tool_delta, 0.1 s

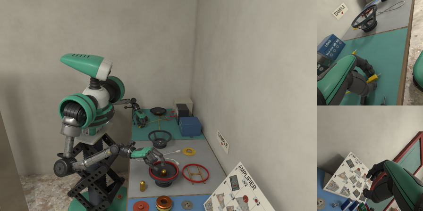R 17 649 822, 69 63 -36, 64 -76 -10, 29, tips 15 25 124, 23 68 125, 6 69 126, -10 40 66, -21 39 59. L -137 870 1628, 0 100 -7, -74 5 67, 21, tips 16 -29 124, 24 -65 126, 6 -65 125, -10 -40 66, -21 -39 60. Base. Camera 886, 1 38 92, 100 -2 0

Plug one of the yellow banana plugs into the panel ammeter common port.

R500500500500500500501t500500500i500500500m500500500l500500500 L500500502500500500499t500500500i500499500m500500500r500500499l500500500 B500500500
